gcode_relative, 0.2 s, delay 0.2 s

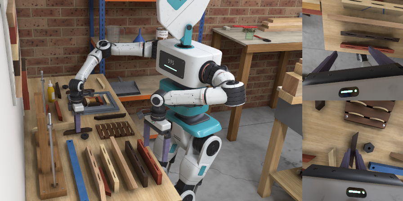R 544 -270 30, 0 0 -100, 20 98 0, 18. L 400 250 138, 0 0 -100, 0 -100 0, 128. Base. Camera 1167 1235 957, -54 -73 -42, -82 57 6

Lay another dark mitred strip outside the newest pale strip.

T1 G91 G1 X-15.9 Y-24.1 Z27.7 A-0.1 B-0.1 C-11.4 S0.0
